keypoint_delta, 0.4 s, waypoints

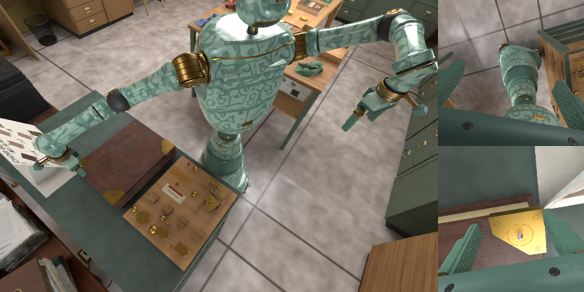R -564 910 431, -1 100 0, -84 -1 54, 76. L 502 500 442, 0 100 -1, -91 0 -42, 110. Base. Camera 1008, 7 84 54, 100 -8 0

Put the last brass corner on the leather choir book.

R587478481520499554480499450 L500500500501500501501500501 B500500501
